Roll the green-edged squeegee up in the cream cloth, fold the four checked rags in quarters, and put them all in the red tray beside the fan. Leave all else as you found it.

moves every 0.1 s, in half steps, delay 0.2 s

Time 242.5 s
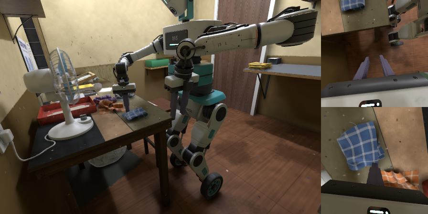C522 R441595470500600500400500496000e434524544 L512571398489598517584500554041e592495371

R497506501500500500500 L484504513500500500510
L468510526
R499506502 L453514540502500501500
R499506502500500500500 L442516550503500503500
L438516555503500503500
L438516555503500503500
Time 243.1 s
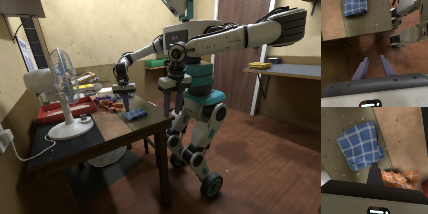C522 R441595469500600500400500496000e434524544 L504573405489598518584500554051e584495369

L436516555505500504500e420500501
L438516555
L439516553504500501500
L439518553503500503500
L437516553505500504500
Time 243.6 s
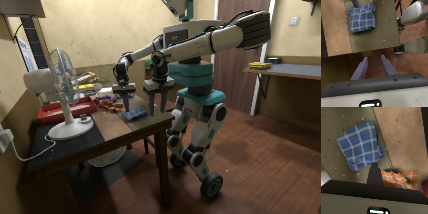C522 R441595469500600500400500496000e434523544 L487578421487597521584500554051e562496369

L436516555e427508521
L438518555503500503500
L439518553503500503500
L441524552507500505500
L445532549508500507500
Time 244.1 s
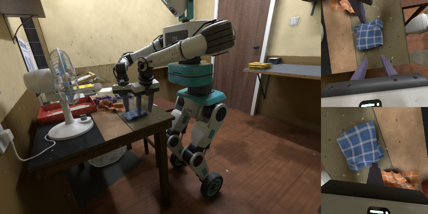C522 R441595469500600500400500496000e434524544 L470583436485596524585500553051e540499375

L463536535507500505500
L479532520503500503500
L491524507e491508507
L497516501
L501508498
